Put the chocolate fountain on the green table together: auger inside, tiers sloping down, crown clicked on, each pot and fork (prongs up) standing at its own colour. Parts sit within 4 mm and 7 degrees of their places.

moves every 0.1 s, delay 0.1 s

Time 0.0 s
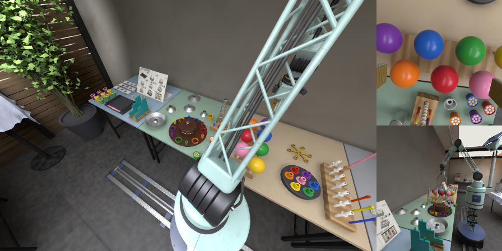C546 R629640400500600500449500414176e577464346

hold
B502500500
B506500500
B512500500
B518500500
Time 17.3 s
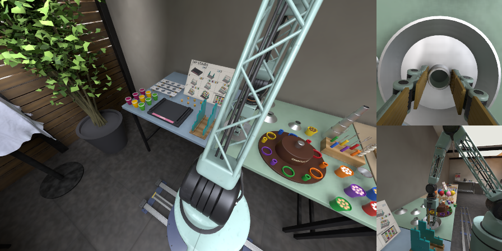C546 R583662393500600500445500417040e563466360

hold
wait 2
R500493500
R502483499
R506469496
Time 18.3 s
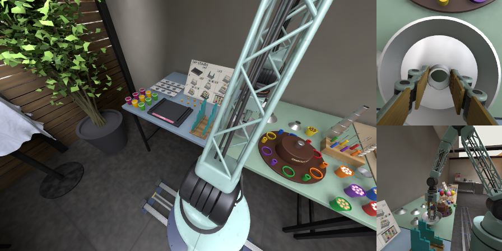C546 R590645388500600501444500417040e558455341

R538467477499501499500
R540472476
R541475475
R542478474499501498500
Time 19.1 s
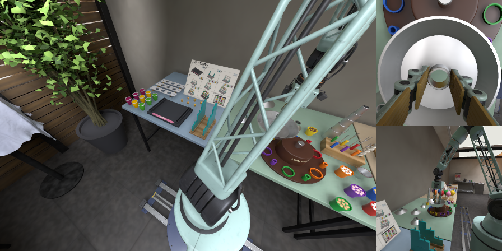C546 R623624368499600502442501418040e564450319

R546497471
R546503473498501498500
R542506475
R534511480
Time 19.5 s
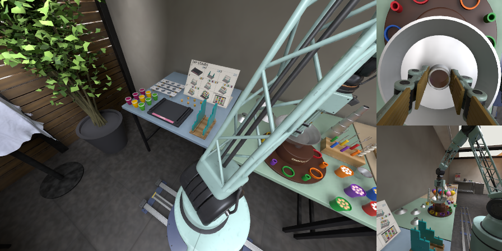C546 R642623357498600501441500419040e575453316

R525513485499501498500
R514513491
R506510496
R501506499
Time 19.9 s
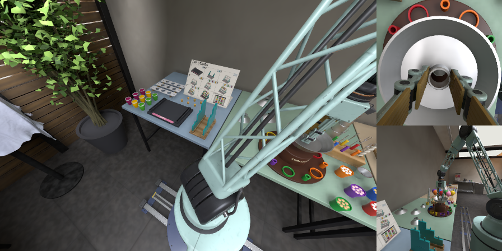C546 R651628352499600501441500419040e581455315

hold
hold
hold
R500504501
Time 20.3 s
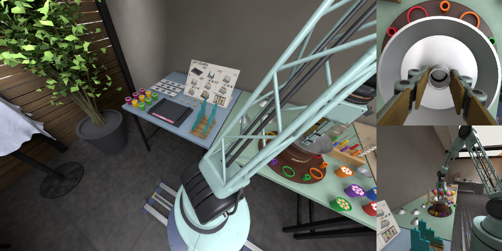C546 R651629351500600500441500419040e582456316

R500509501
R500512501
R500512500
R500515500
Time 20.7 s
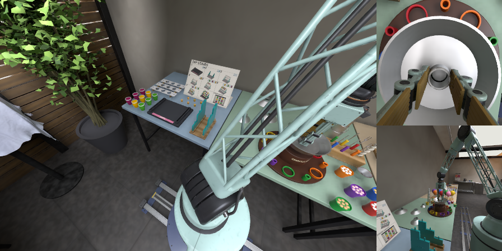C546 R651633352500600500441500419040e585458318

R500519500
R500516500
R500511500
R500504500
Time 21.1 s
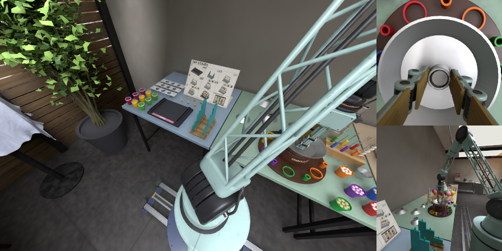C546 R651640351500600500441500419040e589460320

hold
hold
R500501500500500500522
hold
